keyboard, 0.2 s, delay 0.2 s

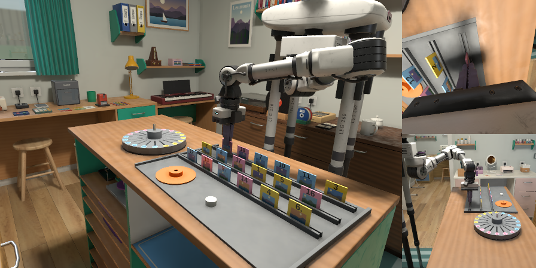R 99 281 848, -1 100 0, 80 1 60, 2. Base. Camera 336, 1 29 96, 100 -2 0

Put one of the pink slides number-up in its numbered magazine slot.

> a11 r34 w6 x2
